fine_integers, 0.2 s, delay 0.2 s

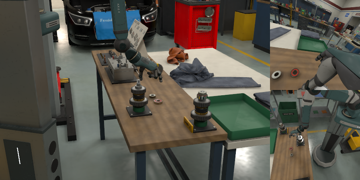R 301 -479 158, 35 -1 -94, -3 -100 0, 59, tips 15 -4 124, 15 97 125, 6 43 74. Base. Camera -1202 -833 698, 90 26 -36, 27 -96 -2
30092,-47853,15834,30817,-418,5629,5939,1503,-395,12437,1493,9740,12545,617,4347,7385,0,0,0

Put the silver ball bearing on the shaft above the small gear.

34903,-49926,9500,31294,2846,3601,5917,1470,-456,12449,1499,9746,12543,619,4317,7371,1,0,-2
